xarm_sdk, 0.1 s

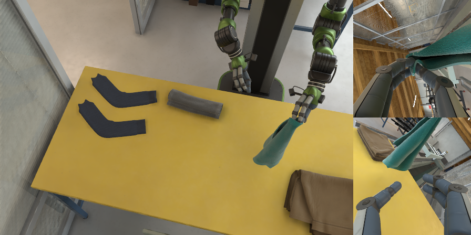R 508 -85 1124, 87 40 -30, 47 -46 75, 41, tips 0 -30 145, 12 28 146, -12 28 146. L 704 99 1287, 92 -38 9, 22 33 -92, 0, tips 0 8 146, 12 -3 147, -12 -3 147. Base. Camera 1324 -147 2328, -45 -14 -88, -23 97 -3
right.set_servo_cartesian([507.8, -84.6, 1123.9, 111.6, -35.9, 101.7])
right.set_gripper_position(275)
right.move_thumb(0.0, -29.7, 145.2)
right.move_index(11.5, 28.4, 146.3)
right.move_middle(-11.5, 27.9, 146.4)
left.set_servo_cartesian([704.4, 99.1, 1286.7, -84.5, 22.7, -110.1])
left.set_gripper_position(0)
left.move_thumb(0.0, 8.1, 145.8)
left.move_index(11.5, -3.1, 146.7)
left.move_middle(-11.5, -3.5, 147.4)
base.move(0.0, 0.0, 0.0)

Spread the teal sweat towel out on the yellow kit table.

right.set_servo_cartesian([503.0, -76.4, 1111.1, 112.0, -45.0, 101.7])
right.move_thumb(0.0, -29.8, 145.1)
right.move_index(11.5, 28.8, 146.3)
right.move_middle(-11.5, 28.4, 146.6)
left.set_servo_cartesian([693.1, 95.6, 1295.8, -87.0, 17.1, -111.7])
left.move_thumb(0.0, -14.8, 133.5)
left.move_index(11.5, 14.2, 137.6)
left.move_middle(-11.5, 14.8, 138.1)
base.move(0.1, -0.2, 0.0)
